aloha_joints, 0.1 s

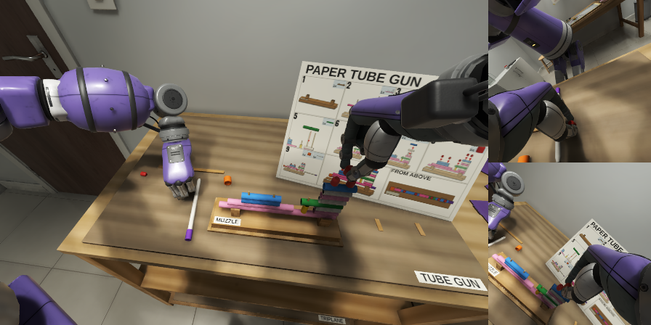R joints 128 37 -75 131 74 -85 65, 415 -11 226, 0 0 -100, 87 50 0, 0, tips 15 36 124, 16 59 126, 6 44 66, -10 42 59. L joints 119 74 -106 103 120 -88 -115, 354 315 24, 0 0 -100, 75 66 0, 1, tips 15 -36 124, 16 -59 125, 6 -44 70, -10 -41 61. Torso joints 373. Base. Head 28 46. Camera 174 38 433, 61 33 -72, 47 -88 0
[2.084, 1.288, -1.854, 1.797, 2.101, -1.529, -2.007, 0.01, 0.015, -0.036, 0.124, 0.016, -0.059, 0.125, 0.006, -0.044, 0.070, -0.010, -0.041, 0.061, 2.240, 0.648, -1.302, 2.294, 1.300, -1.489, 1.139, 0.00, 0.015, 0.036, 0.124, 0.016, 0.059, 0.126, 0.006, 0.044, 0.066, -0.010, 0.042, 0.059, 0.373, 0.000, 0.000, 0.000, 0.490, 0.803]

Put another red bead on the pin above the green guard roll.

[2.084, 1.289, -1.854, 1.798, 2.102, -1.529, -2.007, 0.00, 0.016, -0.043, 0.122, 0.017, -0.052, 0.123, 0.006, -0.044, 0.067, -0.010, -0.041, 0.060, 2.226, 0.445, -1.372, 2.269, 1.184, -1.563, 1.360, 0.00, 0.016, 0.044, 0.122, 0.017, 0.051, 0.123, 0.006, 0.044, 0.064, -0.010, 0.043, 0.057, 0.373, 0.000, 0.000, 0.000, 0.487, 0.803]
